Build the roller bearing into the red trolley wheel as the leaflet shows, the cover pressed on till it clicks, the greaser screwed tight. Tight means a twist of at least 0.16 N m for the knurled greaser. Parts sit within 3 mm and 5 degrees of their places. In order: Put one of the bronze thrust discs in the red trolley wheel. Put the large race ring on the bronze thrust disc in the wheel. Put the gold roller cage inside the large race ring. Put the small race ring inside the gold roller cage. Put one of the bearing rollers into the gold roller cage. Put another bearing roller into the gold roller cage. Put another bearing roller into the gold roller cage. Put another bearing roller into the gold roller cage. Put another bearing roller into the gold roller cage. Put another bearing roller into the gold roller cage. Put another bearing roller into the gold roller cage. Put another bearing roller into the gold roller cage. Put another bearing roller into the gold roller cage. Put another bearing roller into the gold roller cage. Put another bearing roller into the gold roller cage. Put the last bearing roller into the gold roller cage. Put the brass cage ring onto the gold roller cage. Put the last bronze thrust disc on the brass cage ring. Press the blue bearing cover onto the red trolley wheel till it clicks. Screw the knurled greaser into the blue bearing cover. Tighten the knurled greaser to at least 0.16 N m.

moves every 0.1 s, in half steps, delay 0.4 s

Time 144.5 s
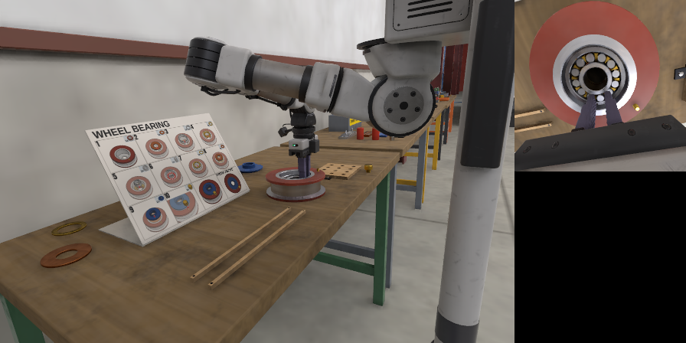C515 R532572480500600500556500583023e476488413

R500480500
R500464498
R502458491
R506462480
R513476463e498490472
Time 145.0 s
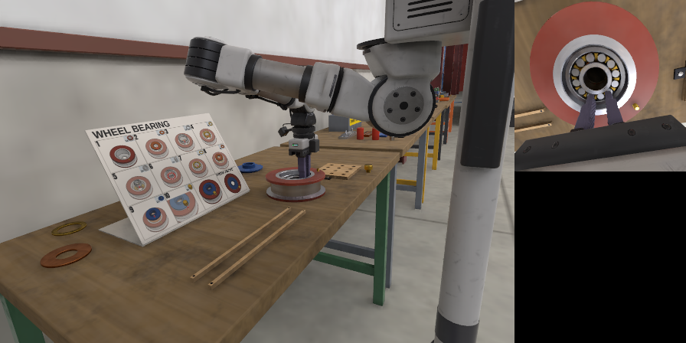C515 R532571480500600500556500583019e476488413

R518488447e491510467
R516496450e483532469
R510498461e490528480
R506502478498500500500
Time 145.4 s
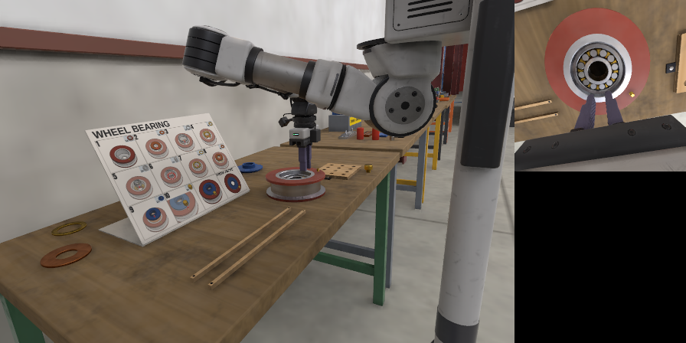C515 R533563477500600500556500583019e477483410

hold
hold
hold
B503502500
